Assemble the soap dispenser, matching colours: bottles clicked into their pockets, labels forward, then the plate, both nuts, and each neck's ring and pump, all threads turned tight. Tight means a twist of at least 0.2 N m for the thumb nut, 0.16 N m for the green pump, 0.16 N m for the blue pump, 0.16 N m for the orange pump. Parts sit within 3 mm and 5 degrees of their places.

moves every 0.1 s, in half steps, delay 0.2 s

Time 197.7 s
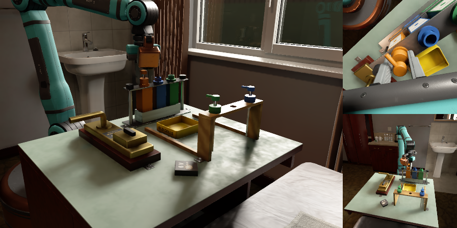C519 R474561504500600500597500524032

hold
R498498502500504500511
hold
hold
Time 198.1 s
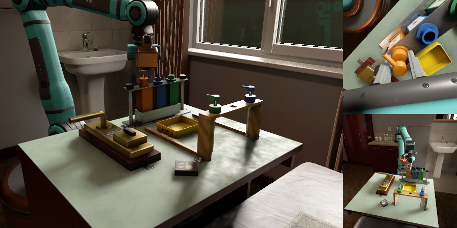C519 R474561504500600500598500522036

hold
hold
hold
R500482502
R500464500
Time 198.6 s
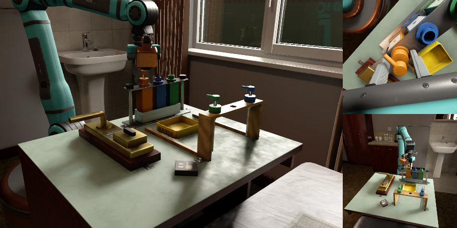C519 R474561504500600500598500521043

R504436499500498500500
R516420493500494500504
R539426482500486500500
R567444468500476500500
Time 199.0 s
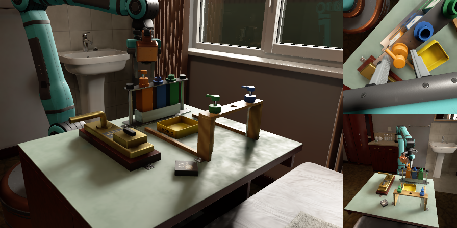C519 R475552504500600500598500522047

R593470455500466500500
R608488447500460500500
R616500444500458500500
R619504443501458498500
